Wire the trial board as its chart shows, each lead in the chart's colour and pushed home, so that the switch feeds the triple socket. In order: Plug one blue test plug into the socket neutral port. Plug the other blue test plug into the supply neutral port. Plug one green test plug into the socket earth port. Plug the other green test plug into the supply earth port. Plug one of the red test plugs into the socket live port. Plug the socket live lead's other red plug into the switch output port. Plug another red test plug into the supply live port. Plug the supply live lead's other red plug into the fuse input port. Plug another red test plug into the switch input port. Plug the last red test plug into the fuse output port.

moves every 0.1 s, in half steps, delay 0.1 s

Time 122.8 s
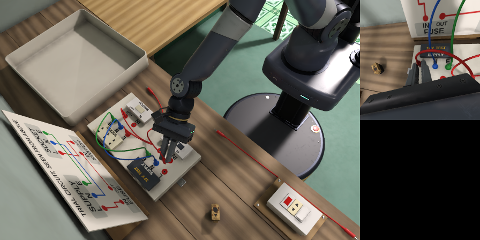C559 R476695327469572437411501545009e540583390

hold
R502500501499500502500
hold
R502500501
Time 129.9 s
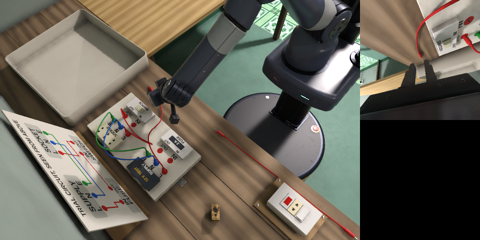C559 R469698395466576556415500447024e538587388

R470540553505500504500
R470540553506500505500
R471540551506500505500
R480538540
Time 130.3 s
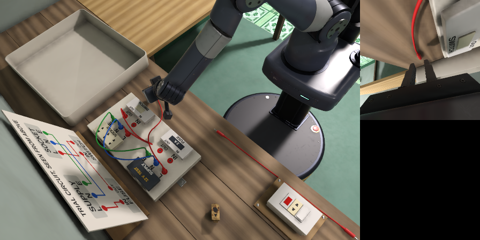C559 R462707406464572559415500447024e530594391

R487534528503498502500
R492526514
R499518504
R502510501
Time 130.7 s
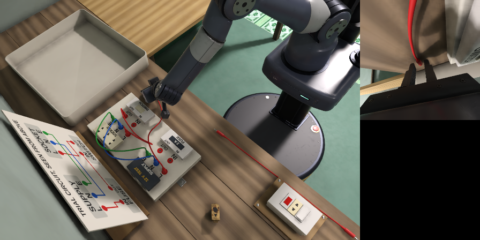C559 R459714411463571560415500447024e525601393

hold
R502500501499500502477
hold
R500500500
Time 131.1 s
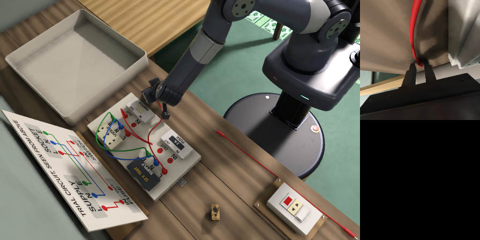C559 R460715411462570560415500447017e525602393

hold
hold
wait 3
R504472495494502498500
R510444487488506499500
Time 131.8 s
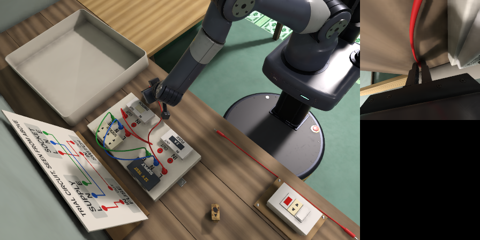C559 R460715411462570560415500447009e525602393

R518440476478510499500
R523454467471514498500
R525458461467516497500
R524460458467518497500
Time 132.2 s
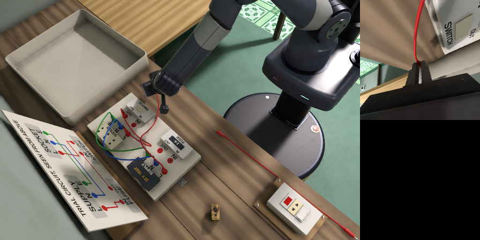C559 R462704406467579552412493453009e531591395

R524464458467516497500
R524470458465516496500
R525474456464516498500
R525482456466516499500
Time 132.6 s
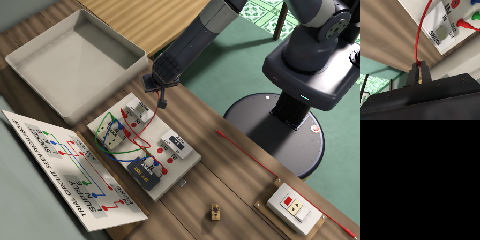C559 R467696397473590534407485467009e538582398

R527488455467516497500
R527492455465516496500
R526494452464516498500
R526494452467516497500
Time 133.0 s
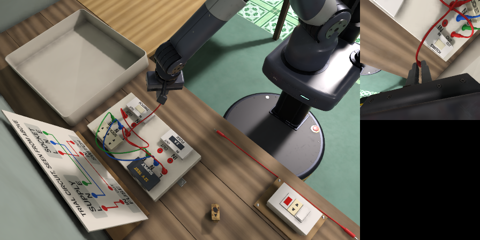C559 R473694387477596514403480484009e543577400

R526494452467516497500
R526492452464516498500
R525492454464516498500
R523492452467514497500
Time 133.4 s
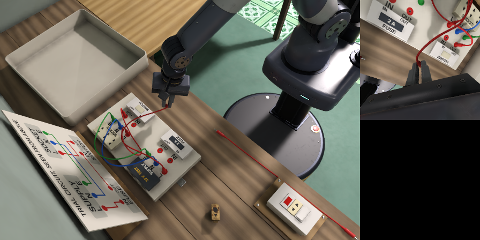C559 R478692376479597491402479502009e546574402

R523492452467514497500
R525492451467516497500
R525490454466516499500
R523488452466516499500
